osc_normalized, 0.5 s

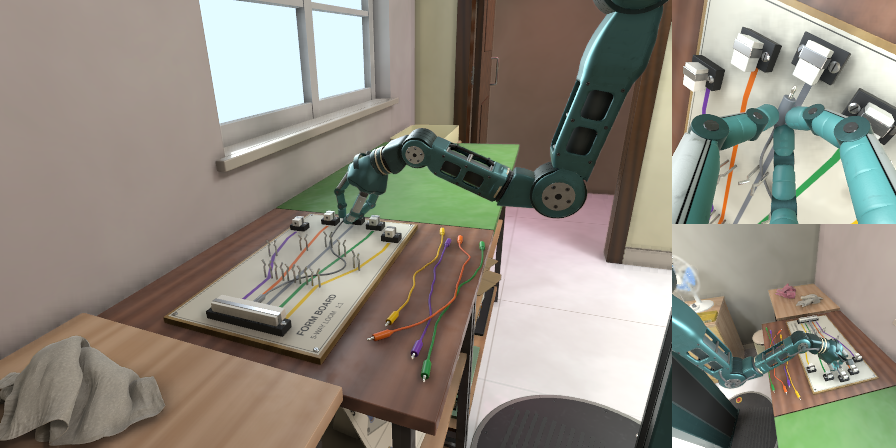R 563 107 51, 48 8 -88, -88 -6 -48, 6, tips 0 -14 153, 9 5 152, -8 5 151. Base. Camera 11 852 400, 58 -73 -37, -80 -60 -7

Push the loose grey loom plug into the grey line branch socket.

[-0.002, -0.009, -0.027, 0.024, 0.005, -0.018, 1.00, 0.000, 0.000, 0.000, 0.000, 0.000, 0.000, 0.000, 0.000, 0.000, 0.000, 0.000, 0.000]
